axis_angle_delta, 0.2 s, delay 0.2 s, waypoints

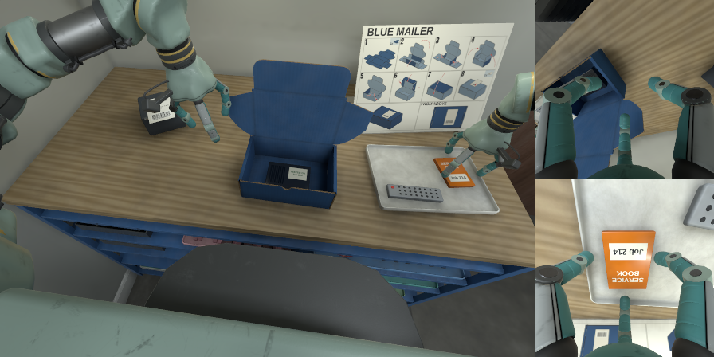R 586 -470 893, 0 0 -100, 35 94 0, 94, tips 0 -57 147, 47 27 147, -47 27 147. L 491 189 1057, 5 -14 -99, 5 99 -14, 74, tips 0 46 146, 39 -23 146, -39 -22 146. Base. Head 7 55. Camera 99 8 1434, 57 7 -82, 13 -99 0

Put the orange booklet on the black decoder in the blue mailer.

right position: 0.0 0.1 -1.3; rotation: -0.01 -0.95 -0.32 0.1; gripper: 9.4; thumb: 0.0 0.2 0.0; index: 0.1 0.0 0.0; middle: -0.1 0.0 0.0
left position: 0.0 0.1 0.0; rotation: 0.46 0.80 -0.38 0.8; gripper: 7.4; thumb: 0.0 0.1 0.0; index: 0.0 0.0 0.0; middle: 0.0 0.0 0.0
base: 0.0 0.0 0.0
head: 0.1 -0.1
